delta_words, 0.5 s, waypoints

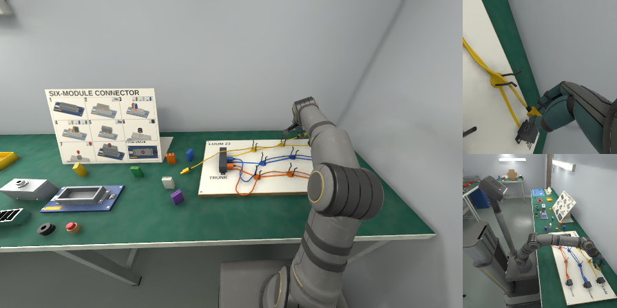R 311 392 576, 48 88 1, -3 0 100, 11, tips 11 26 104, 17 49 105, 4 50 105. Base. Camera 475, 0 66 75, 100 0 0

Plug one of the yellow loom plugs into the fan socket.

R right 10 down 25 tipaway 8 ccw 4 tipleft 9 close 10t504521492i500486494m500493497 B500500500
